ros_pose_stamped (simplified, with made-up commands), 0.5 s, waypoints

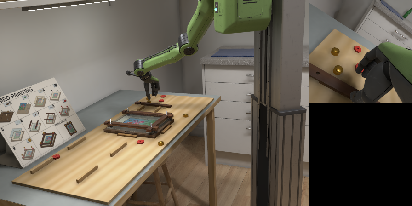R 316 -609 73, -4 -8 -100, -66 -75 8, 38, tips 15 20 125, 24 73 125, 7 73 125, -10 41 66. Base. Camera 606 1339 648, -15 -94 -30, -98 18 -7
pose: {position: {x: 0.3157, y: -0.6087, z: 0.0729}, orientation: {x: 0.935, y: -0.353, z: -0.004, w: 0.042}}
gripper: {position: 0.0383}
thumb: {thumb_x: 0.0145, thumb_y: 0.0198, thumb_z: 0.1248}
index: {index_x: 0.0238, index_y: 0.0733, index_z: 0.1252}
middle: {middle_x: 0.0065, middle_y: 0.0729, middle_z: 0.1253}
ring: {ring_x: -0.0100, ring_y: 0.0405, ring_z: 0.0662}
base: {forward: 0.0000, left: 0.0000, turn_left: 0.000}

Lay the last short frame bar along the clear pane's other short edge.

pose: {position: {x: 0.3134, y: -0.6071, z: 0.0255}, orientation: {x: 0.938, y: -0.346, z: 0.019, w: 0.009}}
gripper: {position: 0.0386}
thumb: {thumb_x: 0.0146, thumb_y: 0.0199, thumb_z: 0.1248}
index: {index_x: 0.0238, index_y: 0.0740, index_z: 0.1259}
middle: {middle_x: 0.0066, middle_y: 0.0733, middle_z: 0.1255}
ring: {ring_x: -0.0100, ring_y: 0.0405, ring_z: 0.0663}
